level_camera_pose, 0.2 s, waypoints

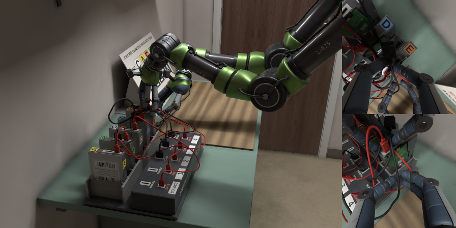R -44 554 1205, -59 69 -43, -59 0 81, 10, tips 0 -14 145, 12 13 147, -12 13 147. L -104 517 1168, -24 97 -6, -42 -5 91, 13, tips 0 -4 139, 12 -17 145, -12 -51 147. Base. Camera 690, -1 43 90, 100 2 0
R489639551441569457441500581010t500500500i500500500m500500500 L474629542476597494458495591013t500500500i500500500m500500500 B500500500

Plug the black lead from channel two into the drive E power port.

R490639552441568458442500581011t500499500i500499500 L474629542476597494459495591012i500502501 B500501500
